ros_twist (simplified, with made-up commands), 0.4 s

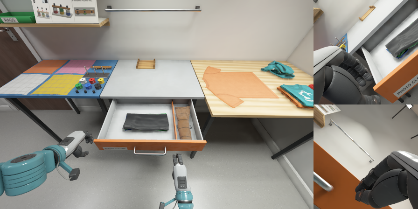R 407 -88 710, 87 0 -49, 49 0 87, 0, tips 15 42 124, 21 51 125, 4 49 125. L 409 285 816, 21 0 -98, -98 1 -21, 30, tips 15 -25 124, 21 -69 125, 4 -70 125. Base. Head 0 45. Camera 179 0 1292, 71 0 -71, 0 -100 0

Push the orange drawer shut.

right_twist: {linear: {x: 0.031, y: -0.002, z: -0.071}, angular: {x: 0.00, y: -0.43, z: -0.01}}
right_gripper: {position: 0.000}
right_thumb: {thumb_x: -0.003, thumb_y: -0.014, thumb_z: 0.004}
right_index: {index_x: 0.003, index_y: 0.009, index_z: 0.003}
right_middle: {middle_x: 0.000, middle_y: 0.004, middle_z: 0.001}
left_twist: {linear: {x: 0.000, y: 0.000, z: 0.000}, angular: {x: 0.00, y: 0.00, z: 0.00}}
left_gripper: {position: 0.030}
left_thumb: {thumb_x: 0.000, thumb_y: 0.000, thumb_z: 0.000}
left_index: {index_x: 0.000, index_y: 0.000, index_z: 0.000}
left_middle: {middle_x: 0.000, middle_y: 0.000, middle_z: 0.000}
cmd_vel: {linear: {x: 0.000, y: 0.000}, angular: {z: 0.000}}
head: {pan: 0.00, tilt: 0.00}
